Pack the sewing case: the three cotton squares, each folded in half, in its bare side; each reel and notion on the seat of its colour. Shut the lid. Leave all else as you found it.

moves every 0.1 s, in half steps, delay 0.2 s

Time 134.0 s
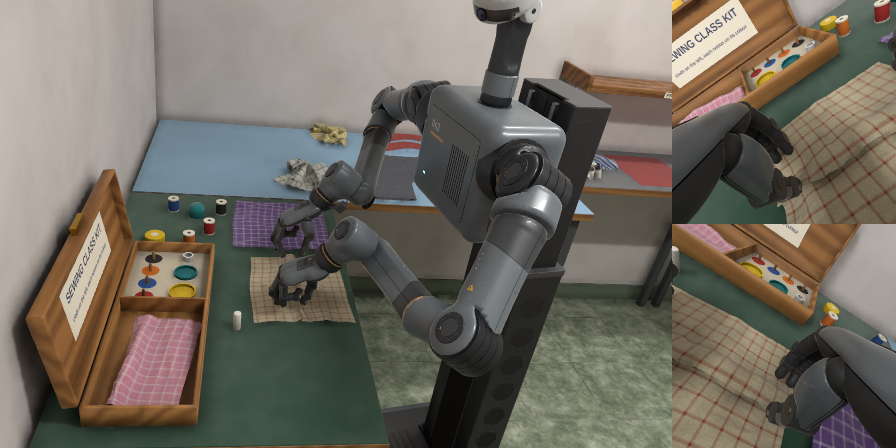C529 R495698562501599486400500492032t517522624i526571625m506571625r487540567e553627652 L499697515499599514600500508030t517476624i526430625m506430624r487459566e568647431

R497512500 L497512500t500503500
R497512500 L498512499
R497512500 L498512499
R498508499 L498508499
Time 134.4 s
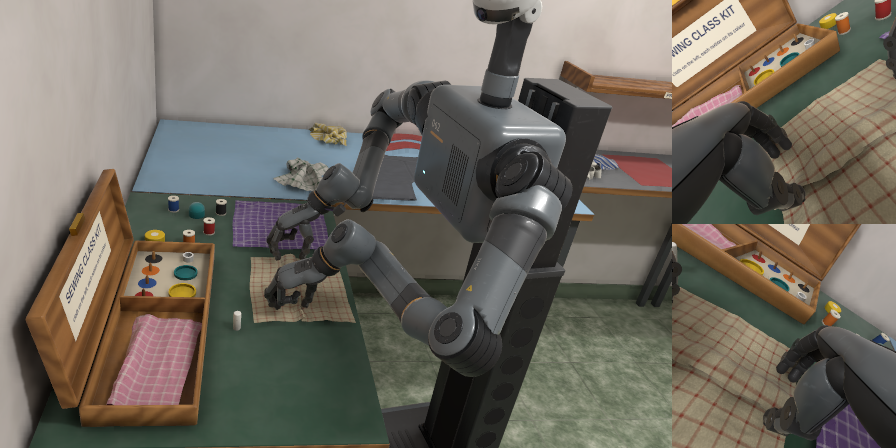C529 R494700563501599486400500492044t517516623i526577625m506577625r487540567e553628652 L498700515499599514600500508044t517484624i526423625m506423624r487459566e569648431

R500506500 L499506502
hold
hold
hold
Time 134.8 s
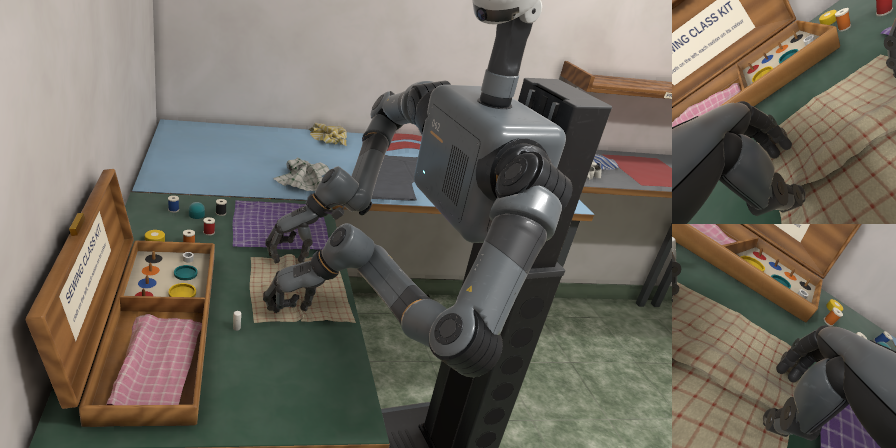C529 R494702563501599486400500492044t517516623i526577625m506578625r487540567e553629651 L498702515499599514600500508045t517484624i526423625m506423624r487459566e569649432

hold
L501502498
R500502500
R500504500 L500504500
R500504500 L500504500
R500504500 L500504500
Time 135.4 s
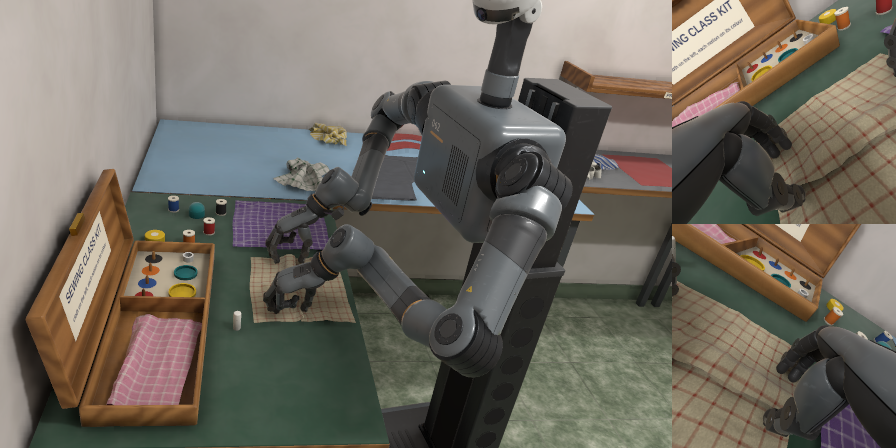C529 R494702563501599486400500492044t517516623i526577625m506578625r487540567e553629651 L498702515499599514600500508045t517484624i526423625m506423624r487459566e569649432

L500504500
R501502498 L500504500
R500504500 L500506500
R500504500 Lm500499501
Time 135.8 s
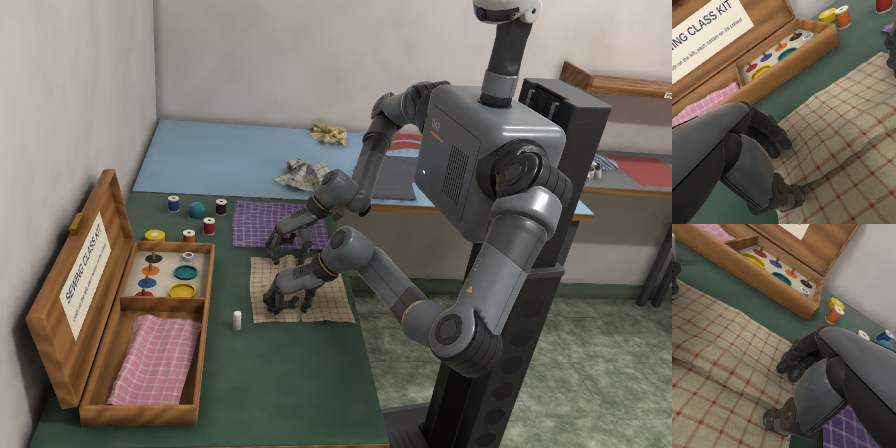C529 R494703563501599486400500492044t517516623i526577625m506578625r487540567e553630651 L498703515499599514600500508045t517484624i526423625m506423624r487459566e569649432

hold
hold
R498504499t500498500i500502500m500502500 L500504500t500502500i500498500m500496501
R496504499m500503500 L496504499
R491504498t500496500i500504500m500505500 L488504499t500503500i500497500m500493501
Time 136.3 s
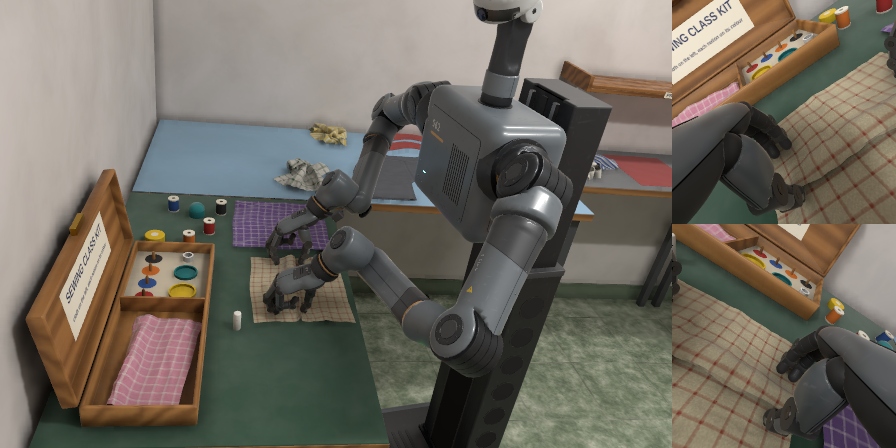C529 R494703562501599486400500492045t516516623i526578625m506577624r487540567e553630651 L498703515498599514600501508045t517484624i526422625m506423624r487459566e569649432

R488502499m500507501 L484504498t500503500i500497500m500492501
R486502499t500497500i500503500m500508501 L484504498i500497500m500491501
R487502500t500497500i500503500m500509501 L484504498t500503500i500497500m500490501
R487504500t500497500m500509501 L484504498i500497500m500490501
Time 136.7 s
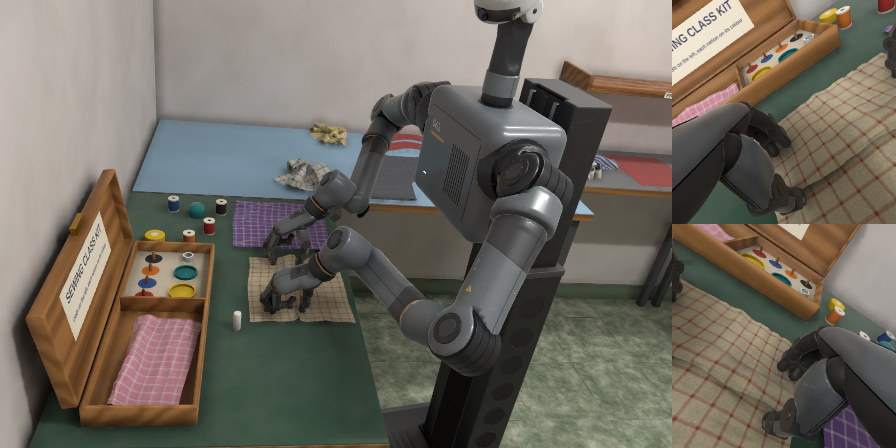C529 R492703562501599486400500492052t516512623i527581625m506580624r487540567e552631650 L495703515498599513600501508052t517488624i527419625m506420624r487459566e568649433

R487504500t500497500i500503500m500510501 L485504496t500503500i500497500m500490501
R487504500 L484504498m500491501
R486502499m500509501 L484504498
R486504499 L484504498
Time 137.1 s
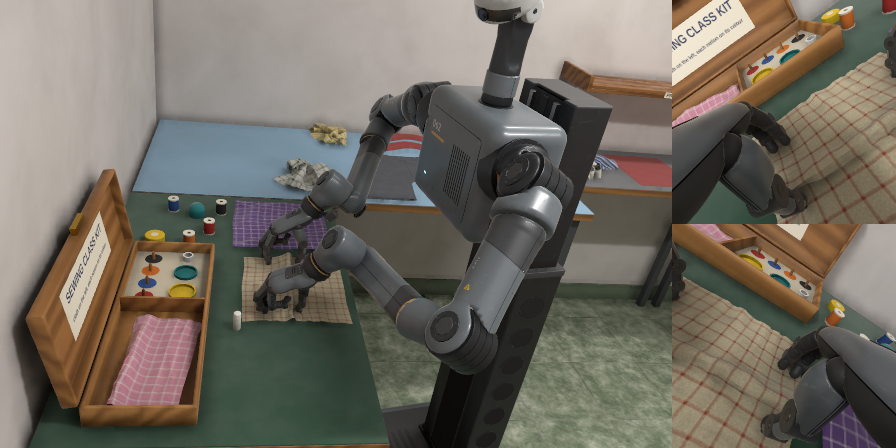C529 R490703562501599486400500492059t516509623i527584625m506585624r487540567e551631650 L493703515498599514600501508060t517491624i527416625m506413624r487459566e566649433

R487504500m500506501 L484504498m500496501
R487504500m500505501 L484504498m500497501
R487504500 L484504498
R487504500m500504501 L484504498m500498501
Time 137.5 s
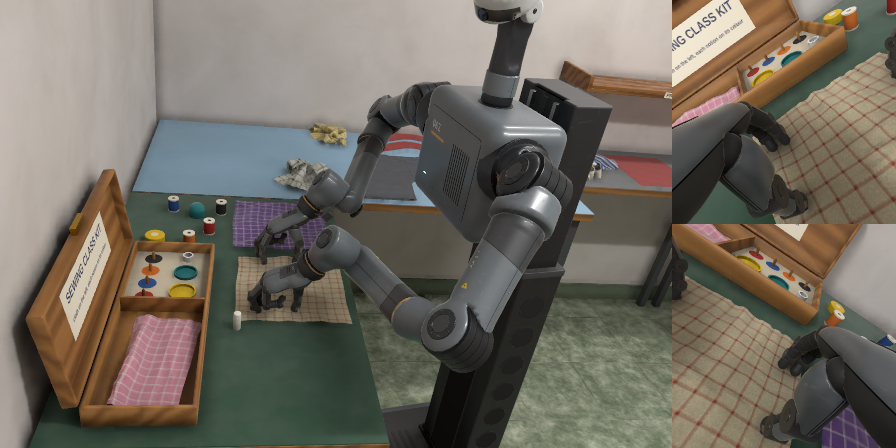C529 R488703562501599486400500492061t516509623i527585625m506587624r487540567e550632649 L490703515498599514600501508061t517491624i527415625m506412625r487459566e565648434

R487504500 L485506496m500498501
R487504500m500503501 L487506498m500499501
hold
R496504499 L494504498
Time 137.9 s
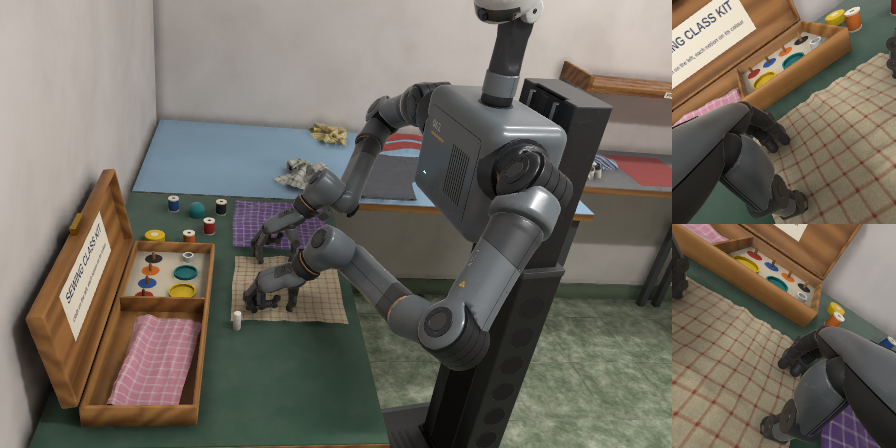C529 R486703562501599486400500492060t516509623i527585625m506586624r487540567e549632649 L487703515498599514600501508060t517491624i527415625m506415625r487459566e564648435

hold
Rm500503501
R498502499 Lm500495500
R498496499 L498498499
R498490499m500503501 L500492497m500495500
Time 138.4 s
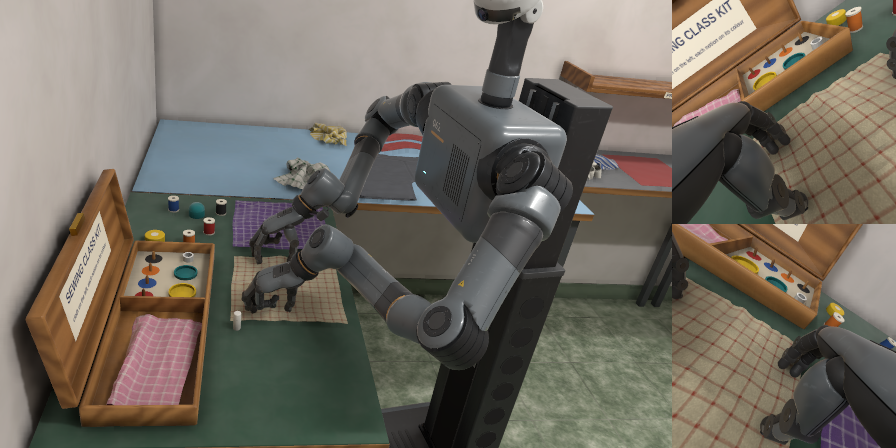C529 R485703562501599486400500492060t516509623i527585625m506586625r487540567e549632649 L487703515498599514600501508059t517491624i527415625m506416625r487459566e564648435

R500486500498500499500m500499500 L501488498501500498500
R504486501m500497499 L506488499m500502500
R512490501 L516490499m500503500
R520496500 L526496502m500503500
